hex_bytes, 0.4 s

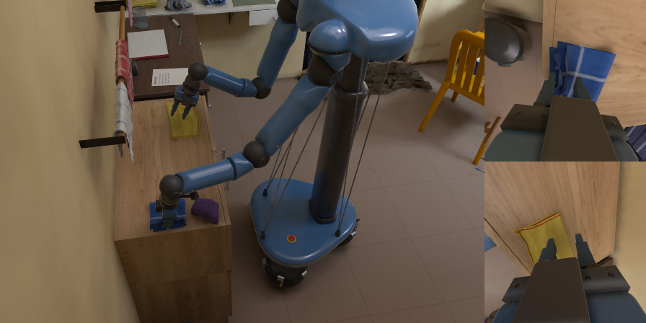R -261 1210 1498, -41 91 -7, -90 -42 -8, 40. L -257 1294 1004, -17 97 18, -14 -20 97, 38. Base. Camera 2124, 1 71 71, 100 -1 0

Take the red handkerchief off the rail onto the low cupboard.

80080080080080080092D80B7AB79A99180C7F7980800800800
